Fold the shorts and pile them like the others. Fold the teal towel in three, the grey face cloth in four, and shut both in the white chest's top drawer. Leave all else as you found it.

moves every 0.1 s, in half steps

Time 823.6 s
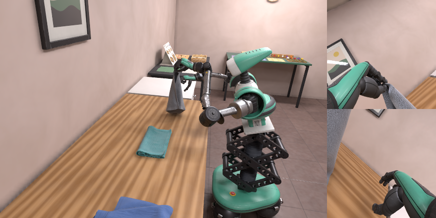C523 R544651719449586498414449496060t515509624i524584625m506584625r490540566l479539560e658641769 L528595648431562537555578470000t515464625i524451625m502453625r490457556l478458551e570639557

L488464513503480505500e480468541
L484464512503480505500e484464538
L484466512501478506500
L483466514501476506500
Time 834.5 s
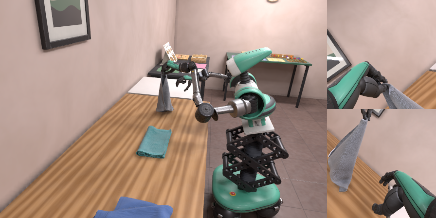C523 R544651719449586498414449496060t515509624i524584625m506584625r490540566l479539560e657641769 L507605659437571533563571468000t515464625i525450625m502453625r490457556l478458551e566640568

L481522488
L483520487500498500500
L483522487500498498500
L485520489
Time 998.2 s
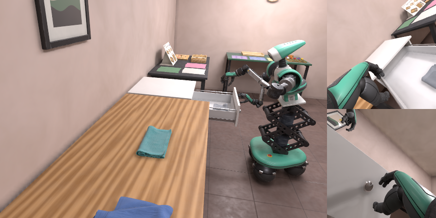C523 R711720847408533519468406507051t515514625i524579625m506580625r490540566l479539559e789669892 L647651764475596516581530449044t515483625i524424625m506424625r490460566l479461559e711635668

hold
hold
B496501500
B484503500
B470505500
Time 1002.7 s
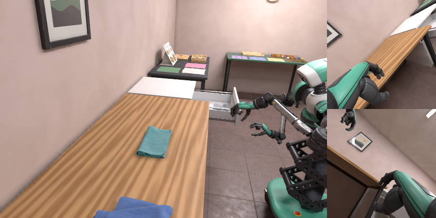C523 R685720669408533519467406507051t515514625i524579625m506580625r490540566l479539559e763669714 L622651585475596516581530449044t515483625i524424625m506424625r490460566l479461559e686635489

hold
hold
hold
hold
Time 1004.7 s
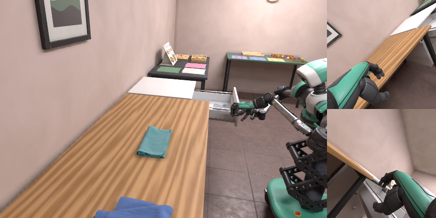C523 R652690700445562555452422540051t515514625i524579625m506580625r490540566l479539559e750655720 L622651585475596515581530449044t515483625i524424625m506424625r490460566l479461559e686635490

R469438490481498467500e481466508
R471454478481488461500e481470506
R466466464483478459500e478474503
R466470454485470460500
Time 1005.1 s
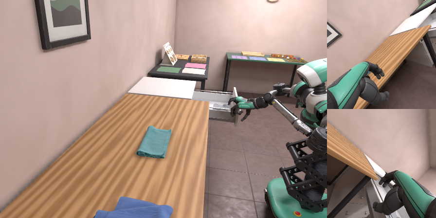C523 R646681696460581543432442545051t515514625i524579625m506580625r490540566l479539559e746649721 L622651585475596515581530449044t515483625i524424625m506424625r490460566l479461559e686635490

R468468448484464463500
R473462440485460468500
R475454434484456475500
R481448432486456481500e482476500
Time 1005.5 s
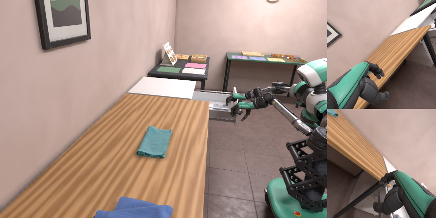C523 R640674684471592525411464529051t515514625i524579625m506580625r490540566l479539559e741645721 L622651585475596515581529449044t515483625i524424625m506424625r490460566l479461559e686635490

R488442433485456487500e484474499
R492440436486458493500e488476501
R497442439487462497500
R498444445489466498500
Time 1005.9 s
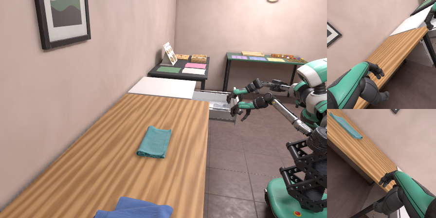C523 R638662670472596508404472504051t515514625i524579625m506580625r490540566l479539559e738641721 L622651585475596515581530449044t515483625i524424625m506424625r490460566l479461559e686635490

R502450453490472500500
R502456463492476502500
R504466472494482501500
R502476483496488501500
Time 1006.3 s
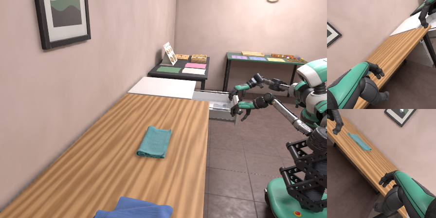C523 R638653661471596498405471489051t515514625i524579625m506580625r490540566l479539559e736639720 L622651585475596516581530449044t515483625i524424625m506424625r490460566l479461559e686635490

R502488491496494501500e502492502
hold
R502500500
hold
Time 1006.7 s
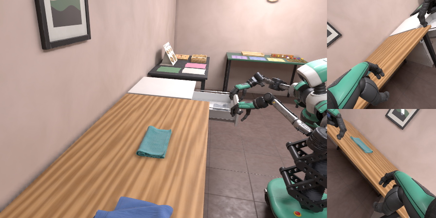C523 R638651660471596496405471487051t515514625i524579625m506580625r490540566l479539559e736638720 L622651585475596516581530449044t515483625i524424625m506424625r490460566l479461559e686635490

R500500500
hold
B502501500
B505505500
B509509500
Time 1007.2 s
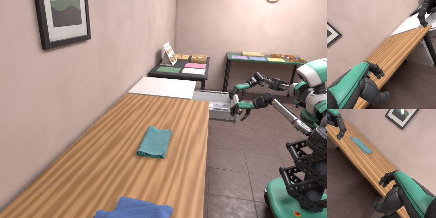C523 R638651660471596496405470487051t515514625i524579625m506580625r490540566l479539559e735638720 L621651585475596515581530449044t515483625i524424625m506424625r490460566l479461559e685635489

B513513500
B517516500
B521520500
B524524500
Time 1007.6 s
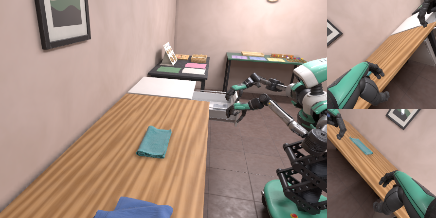C523 R629651654471596496405470487051t515514625i524579625m506580625r490540566l479539559e728638715 L612651579475596515581530449044t515483625i524424625m506424625r490460566l479461559e678635484

B527527500
B530530500
B533533500
B536535500
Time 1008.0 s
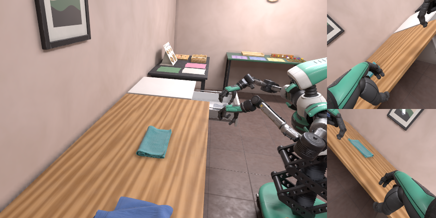C523 R614651645471596496405471487051t515514625i524579625m506580625r490540566l479539559e714638706 L597651570475596515581530449044t515483625i524424625m506424625r490460566l479461559e664635475

B538537500
B540539500
B541541500
B542541500
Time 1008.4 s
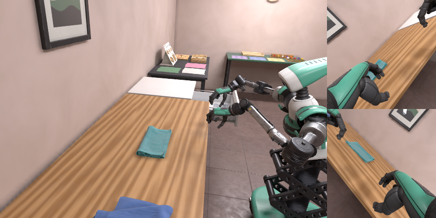C523 R595651632471596496405471487051t515514625i524579625m506580625r490540566l479539559e695638694 L578651557475596515581530449044t515483625i524424625m506424625r490460566l479461559e645635463

B543542500
B543542500
B543542500
B543542500
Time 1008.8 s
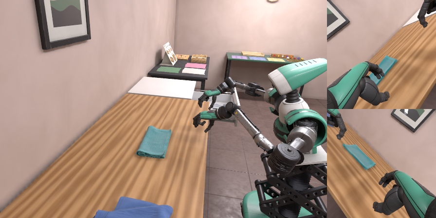C523 R574652619471596496405471487051t515514625i524579625m506580625r490540566l479539559e674638681 L557651544475596516581530449044t515483625i524424625m506424625r490460566l479461559e625635450

B542541500
B540540500
B539538500
B537536500
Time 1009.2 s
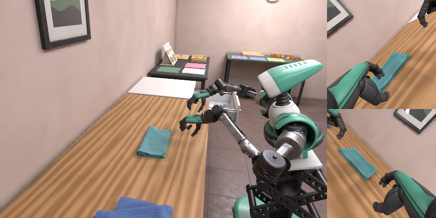C523 R555651607471596496405471487051t515514625i524579625m506580625r490540566l479539559e655638669 L538651532475596516581530449044t515483625i524424625m506424625r490460566l479461559e605635438

B535534500
B531531500
B529528500
B526525500
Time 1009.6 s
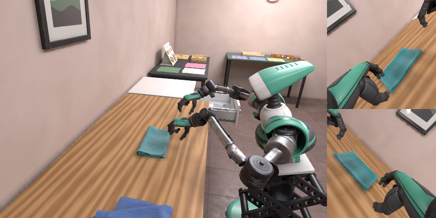C523 R540651598471596496405471487051t515514625i524579625m506580625r490540566l479539559e639638659 L523651523475596516581530449044t515483625i524424625m506424625r490460566l479461559e589635428

B523522500
B518519500
B515515500
B511511500
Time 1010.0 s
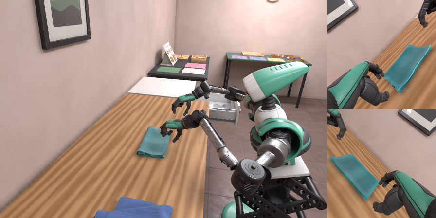C523 R531651592471596496405471487051t515514625i524579625m506580625r490540566l479539559e630638653 L514651517475596516581530449044t515483625i524424625m506424625r490460566l479461559e580635422

B507506500
hold
hold
hold
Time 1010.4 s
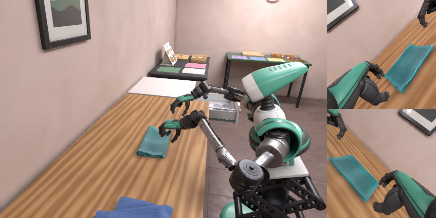C523 R530651592471596496405471487051t515514625i524579625m506580625r490540566l479539559e628638652 L513651517475596515581530449044t515483625i524424625m506424625r490460566l479461559e578635421

hold
hold
R489512496500502500500t500503500i500497500m500497500 L494510510500498500500
R480522492t500504500i500498500m500498500 L492520518500494500500
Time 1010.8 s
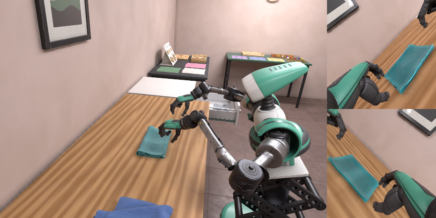C523 R529653591471596496405471488048t515515625i524578625m506578625r490540566l479539559e627638652 L513652518475596515581530450044t515483625i524424625m506424625r490460566l479461559e578636421

R475532489500504500500t501513498i500494499m500494498r500500498l500500498 L487530523500492500500
R473536489500504500500t500501500i500499500m500499500r501500500l500499500 L487532523500492500500
R475540489500506500500r500500501l500500501 L487536523500492500500
R475542489 L489538523500490500500
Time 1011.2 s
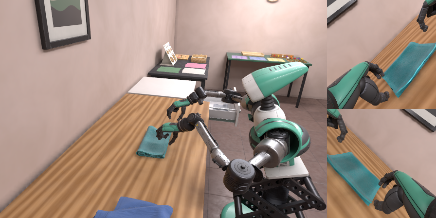C523 R524660589471596497405471491043t515518624i524576625m506576625r490540566l478539559e623642650 L510659522474596514584529455044t515483625i524424625m506424625r490460566l479461559e574638426

R478542491500504500500t500498500 L490542521500490500500
R480544494500506500500 L489544517500490500500
R484546493 L490544512
R489546494 L494544510500496500500
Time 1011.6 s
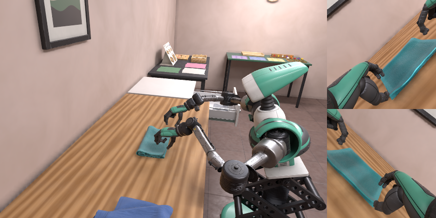C523 R520670588471596498404471493044t515517624i524576625m506576625r490540566l478539560e620646647 L508668526474596512587529459044t515483625i524424625m506424625r490460566l479461559e571642430

R491544496500502502500 L495544507
R493544497 L495544507e499512504
R495542497 L495542505e500510502
R496538499 L497538503
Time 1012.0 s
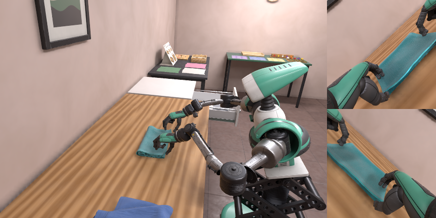C523 R518679587471596498405471494044t515517624i524576625m506576625r490540566l478539560e620649646 L507677527474596512587529460044t515483625i524424625m506424625r490460566l479461559e571645431

R498522498 L500524502
hold
hold
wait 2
Rt500497500i500503500m500503500 Lt500502500i500498500m500498500
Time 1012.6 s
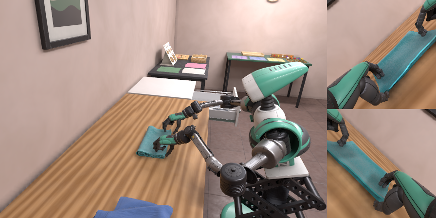C523 R518681587471596498405470494044t515517624i524576625m506576625r490540566l478539560e620651646 L507679527474596512587529460044t515483625i524424625m506424625r490460566l479461559e571647431

R500502502t500496500i500504500m500504500 L502502498t500505500i500495500m500495500
R502506502 L503504497
R502508500 L506508499
R502508500 L504508499
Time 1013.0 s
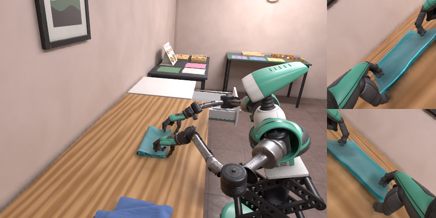C523 R518682587470596498405470494052t515514624i524580625m506580625r490540566l478539560e620651646 L507680527474596512587529460053t514487625i524419625m506419625r490460566l479461559e571647431

R500510500 L502510500
R500512500 L502512500
R498514500
L500512500t501503500
Rt501498500 L498512500t501504500
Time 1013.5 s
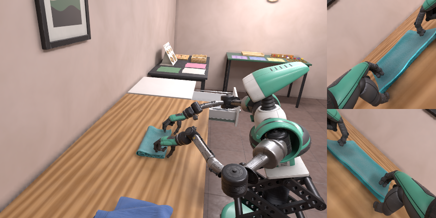C523 R519682587471596498405470494050t515515624i524580625m506580625r490540566l478539560e620651646 L508681526474596512587529460050t514485624i524419625m506419625r490460566l479461559e572647430

Lt501505500
R498512500t501497501
R498510500 Lt501506501
R498510500500500500500t501496501 L498510500t502507501
hold
Lt502508501
Rt501495500
hold
Lt502509500
Rt501495501
R498510498500500498500t500503500i500495500m500495500 L498512502500500498500t500498500i500505500m500505500
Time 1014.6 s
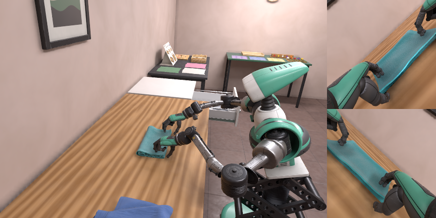C523 R519682587471596498405471494051t515514624i524580625m506580625r490540566l478539560e620651646 L508680526474596512587529460052t515486625i524419625m506419625r490460566l479461559e571647430

R494512499500500492500t500504500 L497512503498500492500t500497500
R492512500502500489500t500504500i500495500m500495500 L495512503496500491500t500496500i500505500m500505500
R490510500502500489500t501504500i500495500m500495500 L491510504496498491500t501496500i500505500m500505500
R490508500t501504500i500495500m500495500 L491510504497498495500t501496500i500505500m500505500
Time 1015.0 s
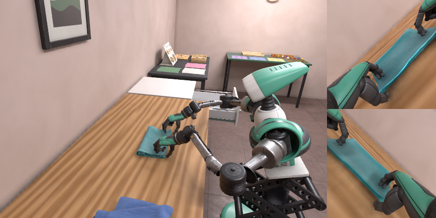C523 R518683587477597499403477494041t515517624i524574625m506574625r490540566l478539560e617651645 L507681527479597510589523460043t514483624i524425625m506425625r490460566l479461559e570647432

R490508500t500504500i500495500m500495500 L491508504t501496500i500505500m500505500
R492508500499500504500t500504500i500495500m500495500 L492506502501500504500t501496500i500505500m500505500
R492506500499500506500t500504500i500495500m500495500 L492506502503500505500t501496500i500505500m500505500
R494506499500500508500t500504500i500495500m500495500 L494506501504500507500t500496500i500505500m500505500
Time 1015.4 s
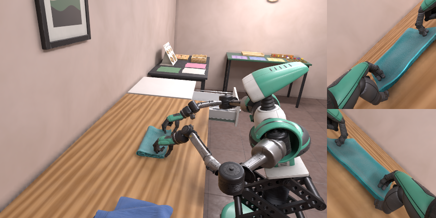C523 R517683587476597498403476494031t515521624i524567625m506568625r490540566l478539560e617651644 L506681527478597510588524460033t515480624i524431625m506431625r490460566l479461559e570647433

R494508499500500510500t500504500i500495500m500495500 L492508502504500509500t500496500i500505500m500505500
R494508499498500511500t500504500i500495500m500495500 L494508501504500509500t500496500i500505500m500505500
R494508499498500511500t500504500i500495500m500495500 L495508503504500509500t500496500i500505500m500506500
R492510500t500504501i500494500m500494500 L493510504504500507500t500496500i500505500m500506500
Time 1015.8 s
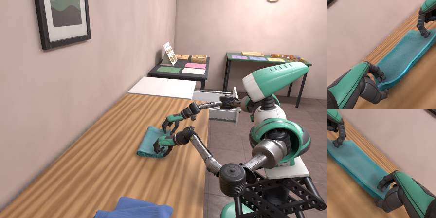C523 R515683587469595498405469494021t515526624i524561626m506562626r490540566l478539560e618652645 L505681528472595513587530461023t515476624i524437626m506437626r490460566l479461559e570648432

R492510500501500504500t500504501i500494500m500494500 L492510502t500496500i500506500m500506499
Rt500505500i500494499m500494499 L492508502500500502500t500496500i500506500m500506499
Rt500507499i500493499m500493499 L492508502500500502500t500496500i500506499m500506499
R496510501t500507499m500493499 Lt500496501i500507500m500506500
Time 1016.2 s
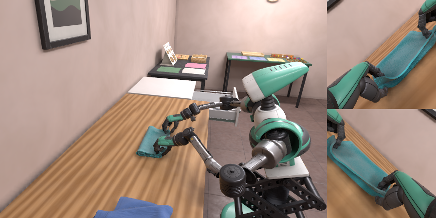C523 R514683587467594498406467494012t515530625i524556626m506558626r490540566l478539560e618653645 L504681528470594514586533461013t515471624i524444626m507443625r490460566l479461559e571649432

Rt500505500i499494500m500495499 L496508501t500496500i499506500m500505500
Rt500504499i499497499 L498510500t500494500i499507499m500506500
R498512500t500513497i498494498m499492497r500500499l501500499 Lt499492499i499507498m499507499
Rt501521494i497490496m499488495r500500497l501500497 Lt499496499
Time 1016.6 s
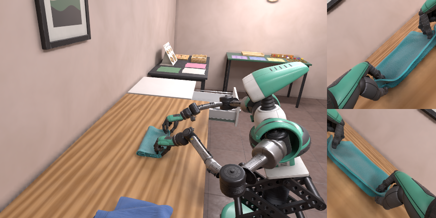C523 R514683587467594498406467494009t516530625i523551626m506556627r490540566l479539560e618653645 L504681528470594514586534461008t516470625i525448626m507446627r490460566l479461559e571649432

Rt501526491i498490495m499486493 Lt500488497i498507498m499507497
Rm499486493r500500497l501500497 Lt501480494i497510496m499511494r500500497l500500498
Rr500500497 Lt502474491i496513495m499513492
Rt501524491i497491496l500500498 Lm499513493r500500497l501500497
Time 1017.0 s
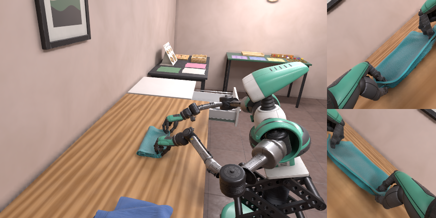C523 R514683587467594498406467494004t516532625i524548625m506554627r490540562l479539556e618653645 L503681528469594514586534461005t516470625i525451625m507448626r490460564l479461558e571649432

Rt501525491m499486493r500500497l500500498 Lr500500497
Rl500500498 Lt501474491l501499497
Rr500501497l500501498 Lr500500497
Rl500501498 Lr500500497l500500498
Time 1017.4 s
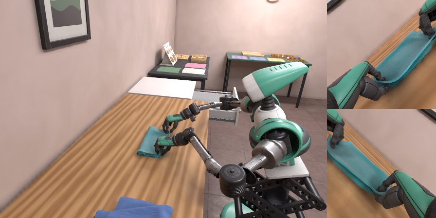C523 R514683587467594498406467494004t517532625i524548625m507554626r490540559l478540553e618653645 L503681528469594514586534461005t516470625i525451625m509448626r491460560l480460554e571649432

Rr500501498l500501498 Ll500500498
Rr500501498 Lr499499498l500500498
R500508500l500501499 L498506500l500499498
R500502500r500501499 L498500502
R500498500r500502499 L498496502r500499499l500499499
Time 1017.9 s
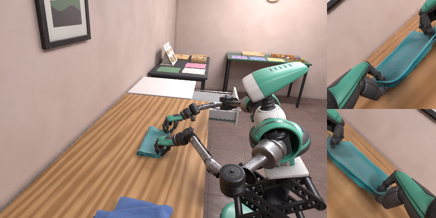C523 R514682587467594498406467494004t517532625i524548625m507553626r490542556l478541551e618653645 L503681528470594514586533461005t516470625i525451625m509448626r490459557l479460552e570649432

R500492500 L500490502r500499499
R500488500 L500486500m496512494r500499499l500499499
R500484500 L498484500r500499499
R498484500m498488494 L498484500r500498499
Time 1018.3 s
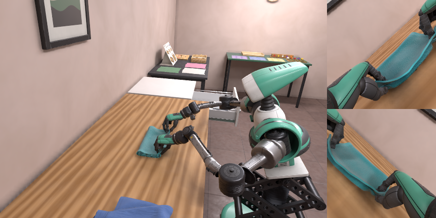C523 R514680587468595498406467494003t517532625i524548625m507552626r490543556l478541551e618652645 L503679529470594514586533461004t515470625i525451625m506449626r490458556l478458551e570648432

R498484498 L498484500
R498484498t501526491 L498484500
R498484500i497491496m497488494 L496484501
R496486501 L496486501
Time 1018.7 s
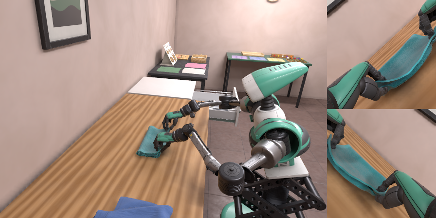C523 R513677587467595498406467494003t516532625i524548625m507551626r490543556l478541551e617651644 L503675529470594514586533461004t515470625i525451625m505449626r490457556l478458551e570647433

R496488501 L498488500
L498492500
hold
hold
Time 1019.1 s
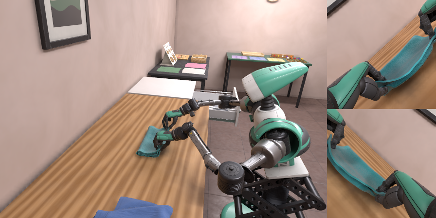C523 R513676587467595498406467494002t515531625i524546624m504550626r490543556l478541551e616651644 L502674529470594514586533461004t515470625i525451625m505449626r490457556l478458551e569646433

hold
hold
hold
L502502500
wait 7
R496488501 L496488501
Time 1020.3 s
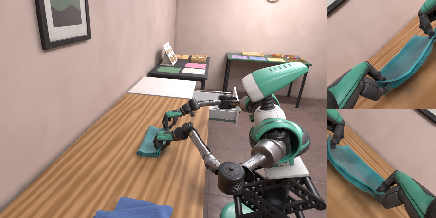C523 R513676587468595498406467494002t515531625i524546624m504550626r490543556l478541551e616651644 L502674529470594514586533461004t515470625i525451625m505449626r490457556l478458551e569647433

R493476504 L490478502
R489468504 L488468503
R488468503 L488468503
R490466502 L488466501
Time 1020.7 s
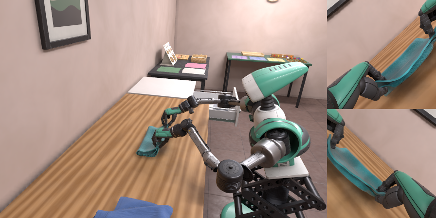C523 R511670587468595498406467494002t515531625i524546624m504550626r490543556l478541551e614649644 L500669529470594514586533461004t515470625i525451625m505449626r490457556l478458551e568645435

R490464502 L490466500
R495464503 L492462500e493480506
R495460503 L492460500
R497458503 L494458501
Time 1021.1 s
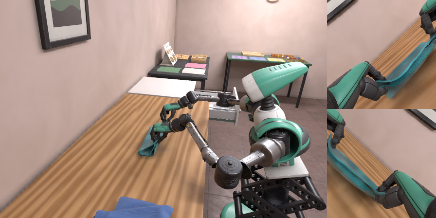C523 R509663588467595498406467494002t515532625i524546624m504550626r490543556l478541551e612647643 L498662529470594514586533461004t515470625i525451625m505449626r490457556l478458551e567641436

R497458503500502500500e492478500 L494458501
R498458500 L496456499500502500500
R498458502500502500500 L496456499
R500458500 L498458498
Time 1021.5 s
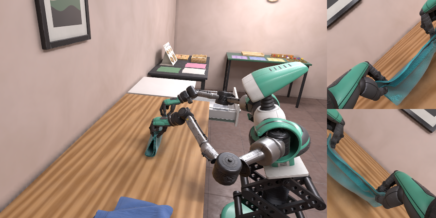C523 R508655588468595498406468495002t515532625i524546624m504550626r490543556l478541551e610643642 L497653530470594514586533460004t515470625i525451625m505449626r490457556l478458551e565639437

R500456502 L500458500
R504458501 L502458498
R506458501 L503460497
R508462498 L505460497
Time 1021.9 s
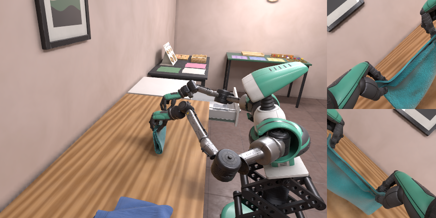C523 R509647588468595498406468496002t515532625i524546624m504550626r490543556l478541551e609640642 L497645529470594514586533460004t515470625i525451625m505449626r490457556l478458551e564636438

R510462500 L508464498
R512464499 L510464498e500478500
R512466499 L509466496
R512468497 L511466496
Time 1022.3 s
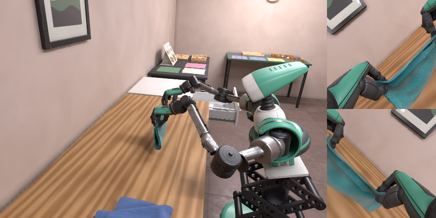C523 R511639588467595498406467496002t515532625i524546624m504550626r490543556l478541551e608637642 L499638529470594514586533460004t515470625i525451625m505449626r490457556l478458551e564632439

R512474497 L511472496
R508482500 L508482498
R504492501
hold
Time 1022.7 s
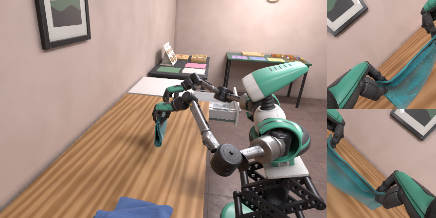C523 R512636587468595498406467495002t515532625i524546624m504550626r490543556l478541551e608636641 L500634529470594514586533460004t515470625i525451625m505449626r490457556l478458551e564631439

hold
hold
hold
hold
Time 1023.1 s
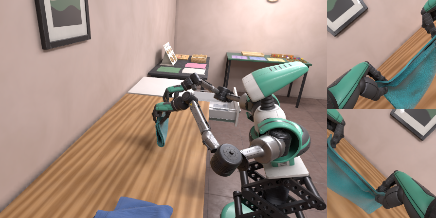C523 R512636587468595498406467495002t515532625i524546624m504550626r490543556l478541551e608636641 L500634529470594514586533460004t515470625i525451625m505449626r490457556l478458551e564631439

hold
hold
hold
hold
